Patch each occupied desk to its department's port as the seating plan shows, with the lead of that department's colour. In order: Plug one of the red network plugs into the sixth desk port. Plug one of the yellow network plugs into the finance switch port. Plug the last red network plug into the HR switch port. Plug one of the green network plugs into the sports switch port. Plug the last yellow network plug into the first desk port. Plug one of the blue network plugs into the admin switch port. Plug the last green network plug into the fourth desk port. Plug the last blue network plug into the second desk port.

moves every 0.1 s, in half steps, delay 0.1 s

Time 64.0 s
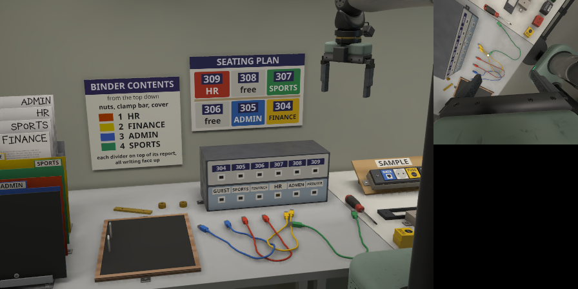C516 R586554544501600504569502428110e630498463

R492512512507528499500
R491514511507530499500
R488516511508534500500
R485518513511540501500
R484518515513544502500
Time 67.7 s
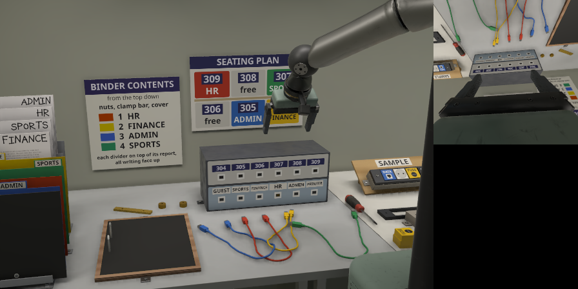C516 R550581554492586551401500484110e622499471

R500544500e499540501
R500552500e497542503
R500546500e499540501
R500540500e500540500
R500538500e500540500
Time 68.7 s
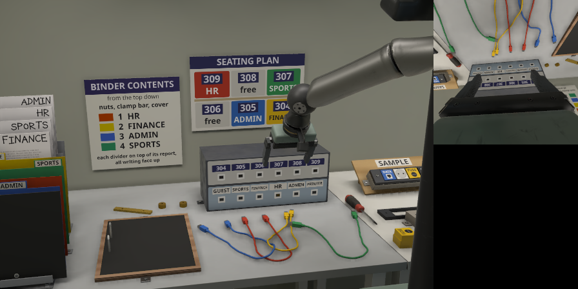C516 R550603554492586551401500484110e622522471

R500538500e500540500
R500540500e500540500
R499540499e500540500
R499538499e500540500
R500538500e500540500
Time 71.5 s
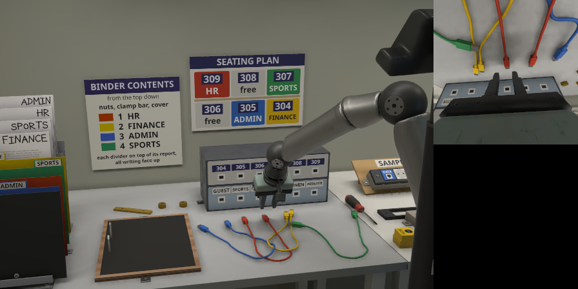C516 R540647577492587549401500483028e604551496

hold
R500502500
hold
R500500500
hold
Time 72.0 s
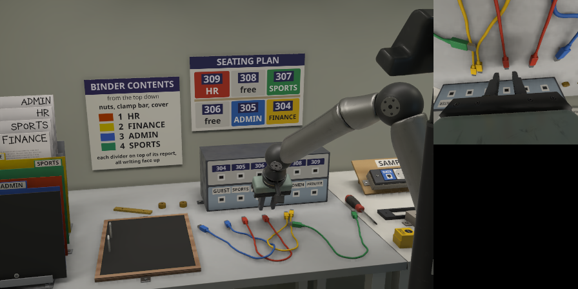C516 R540648578492586550401500483028e603552497

hold
R500512500
R499526499500498500500
R499536499
R500536500500496500500
R500528500
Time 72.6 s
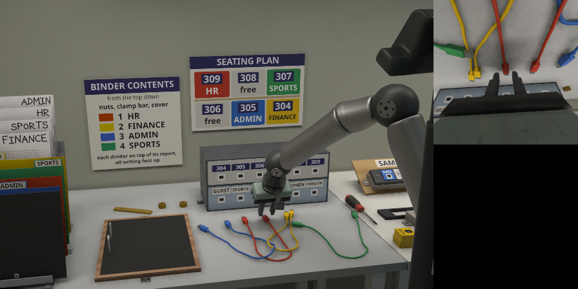C516 R540654578491587549402500482028e601553498

R500516500
R500508500
hold
hold
R500500500499500501472
hold
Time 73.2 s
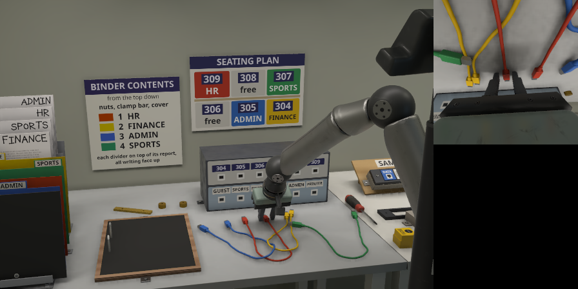C516 R540657578491587549402500481028e600554499

hold
hold
R500498500
R500488500
R501472501
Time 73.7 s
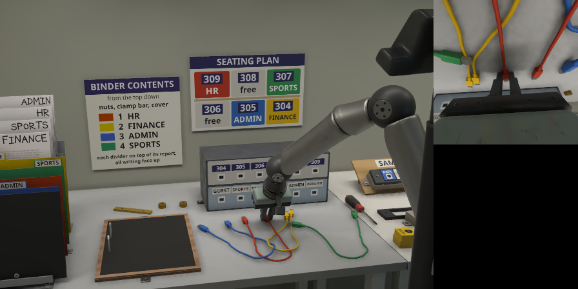C516 R540657578490587549402500481014e600554499

R511450503501500499500
R525436507
R550442517503502500500
R575456529
R588466531501502501500
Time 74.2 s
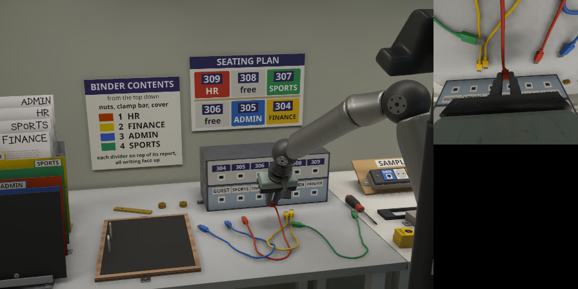C516 R546644580491586550402500481014e607550494

R590468531503502500500
R590470531503502500500
R588470531503502500500
R586472530
R581474529501502499500
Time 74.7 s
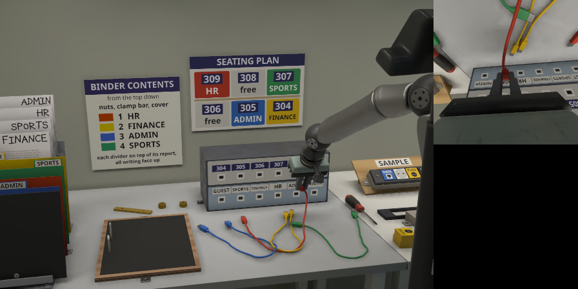C516 R571635589491585552401500483014e619546488

R565478533
R546484536503502500500
R525492539
R507496537
R499498525
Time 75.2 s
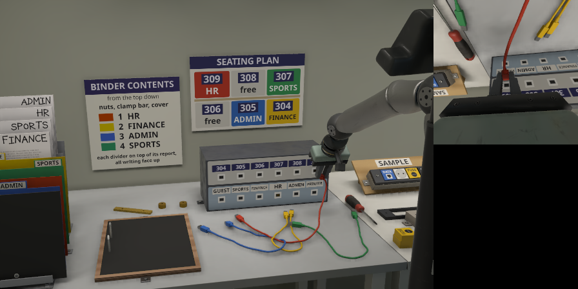C516 R586630597492584554401500484014e622546489

R499500511
hold
R499500501
hold
hold
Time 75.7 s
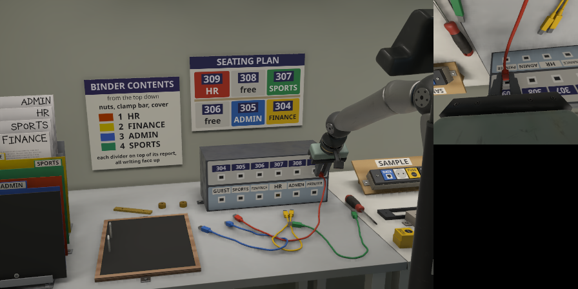C516 R586630602492584554401500484014e622547492

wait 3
R498500504
R497500511
R496500514
R496500514
R498500513
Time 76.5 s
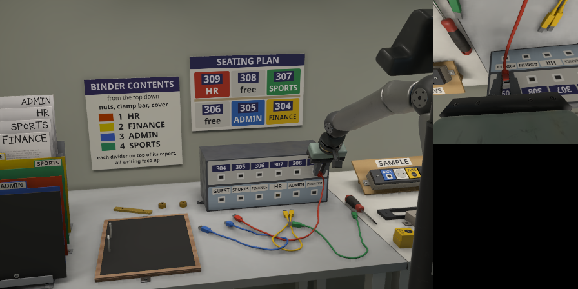C516 R585630604492584554401500484014e621548494

R498500515
R498500521
R497500524
R497500524504500502500
R497500527507500502500
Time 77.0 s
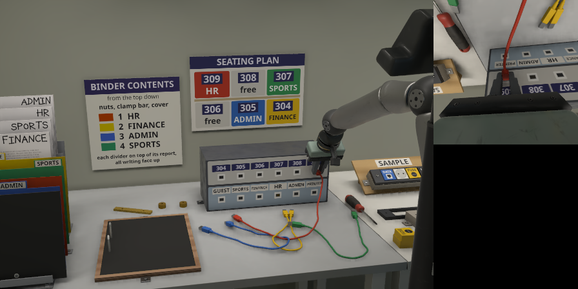C516 R585630606492585552401500484014e621549497

hold
hold
hold
R500500508504500502500
R500502503501500501514
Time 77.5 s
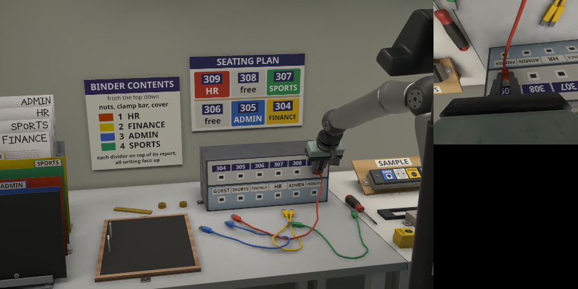C516 R585630607492584553401500484014e621549498

R501502501
hold
hold
R500496500
R500488494
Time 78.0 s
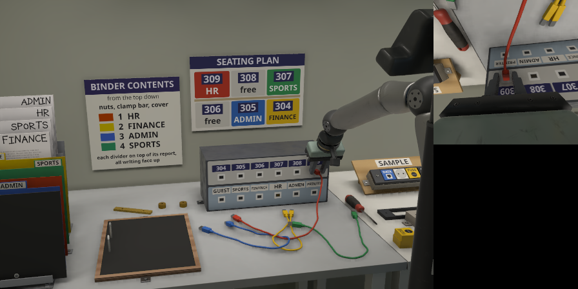C516 R585630608491584553401500484028e621549497

R498478489
R483472481500502500500
R462478473499504499500
R443510470499506499500
R435544476497506500500
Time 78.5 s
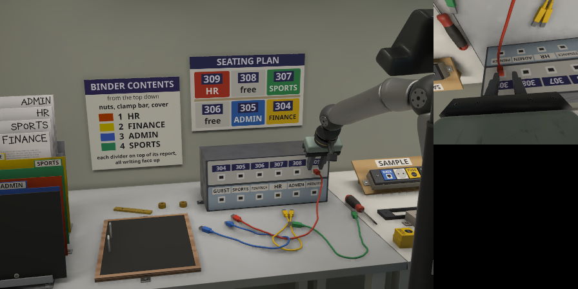C516 R581625603492584553401500486028e620547493

R435564478497506500500
R437568479497508500500
R443562479497506500500
R451556482497504500500
R462542485500504500500
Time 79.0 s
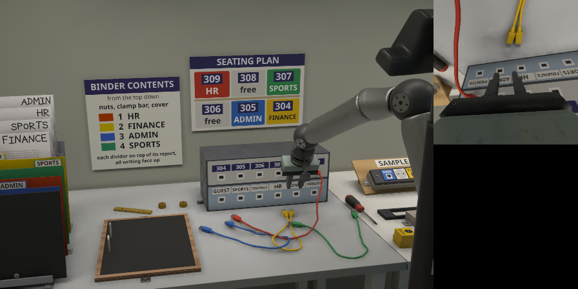C516 R563640597496586551400500492028e611551499

R472532490500504500500
R482518495
R493508498
R500502500
R500500500
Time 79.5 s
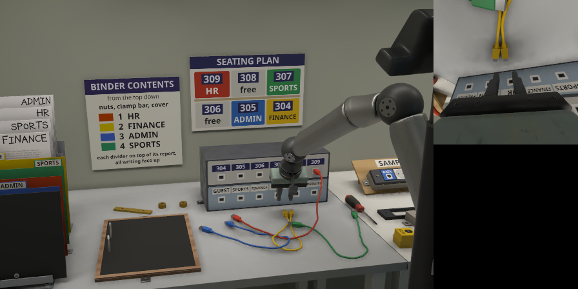C516 R556648595497586551400500495028e605553501

hold
hold
hold
R496510504
R493520507
R491532508
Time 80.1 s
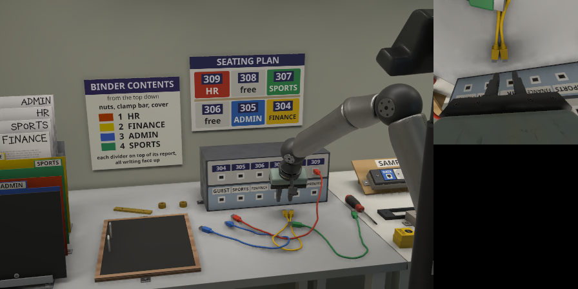C516 R556649595497586551400500494028e605554502

R493538507
R494532505
R499522499
R502510490
R504502483
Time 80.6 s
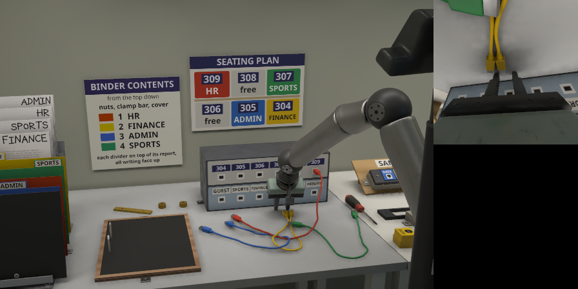C516 R554657596497586551400500495028e601556505

R511500482
R515500484
R508500479
R498500474
R498500474
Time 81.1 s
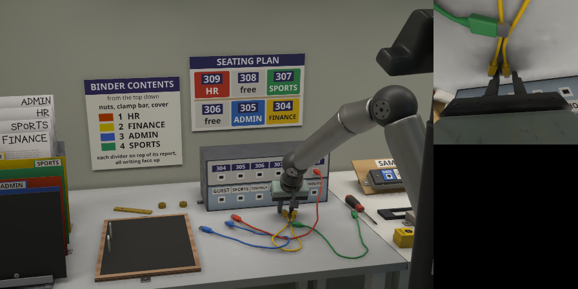C516 R557657590497586551400500494028e602554502

R500500479
R501500486
R500500494
hold
hold
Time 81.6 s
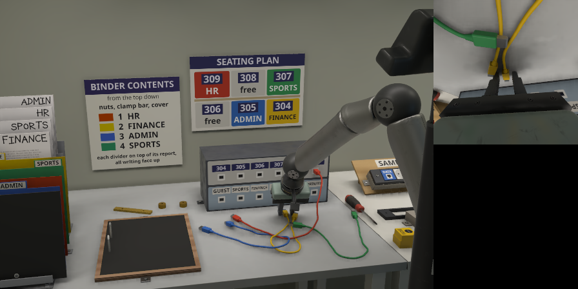C516 R557657587497586551400500494028e602553499

hold
hold
R500500500500498500472
R500498500
R500486500500498500500
R494470500500498500500
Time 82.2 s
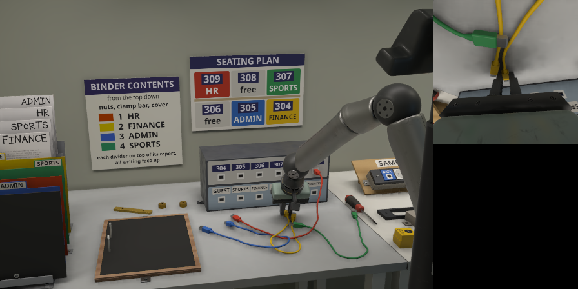C516 R556657587497586551400500494014e603553499

R466462504500494500500
R434464511500490500500e494508514
R425480519500490500500e482518527
R435494524501492501500
R455500528501494501500
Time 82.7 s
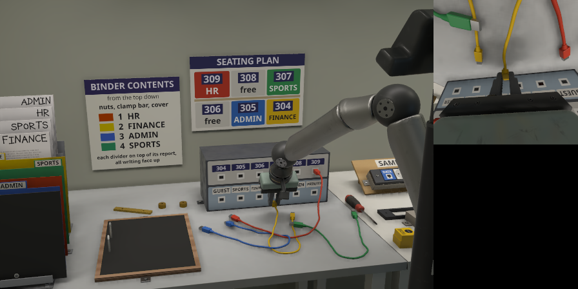C516 R545649589494586551401500487014e602554501

R476500527
R492500518
R498500507
hold
hold
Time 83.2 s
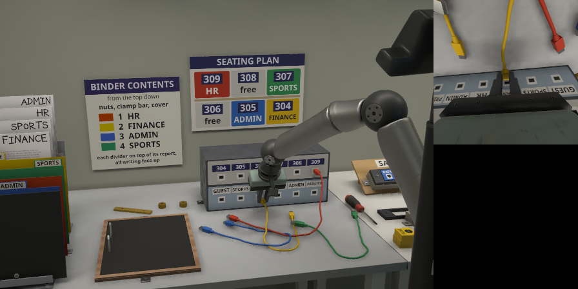C516 R538649594492586551401500485014e599558506

hold
R498500507503500500500
R497500511
R496500514503498500500
R498498513
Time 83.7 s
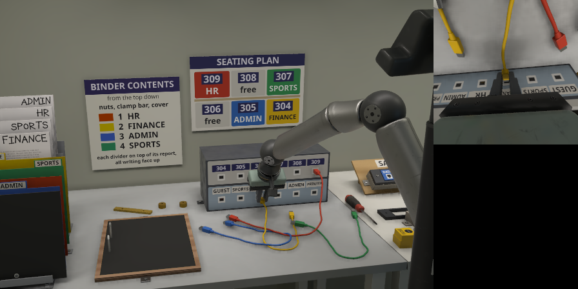C516 R538649596492585552401500484014e598558506

R498500513
R498500515
R498500521
R497500527504500502500
R497500527
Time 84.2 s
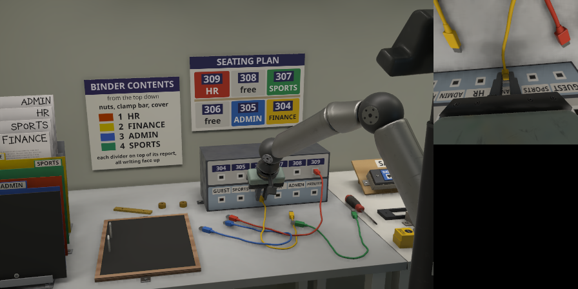C516 R537649598492585552401500484014e597559508

R497500530507500502500
hold
R498500521
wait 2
R498500513504500502500
R500500506503500503514
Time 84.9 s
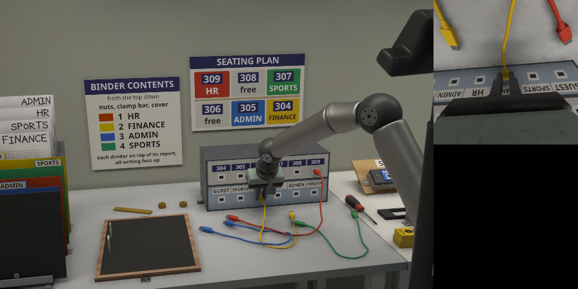C516 R537649599492585552401500484014e597560509

R500500503
R501502501503500500500
hold
R499498499
R500486494
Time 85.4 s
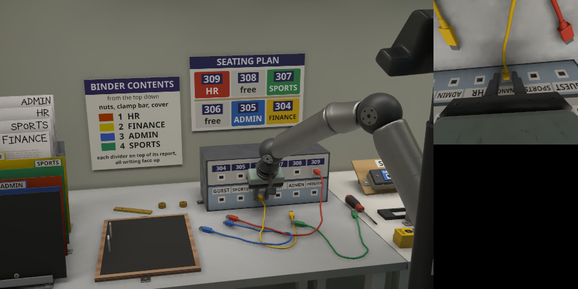C516 R537649600491585553401500484028e597560509

R499474487
R490470477500490500500
R477474469499478499500
R470488470500470500500
R463504471500466500500
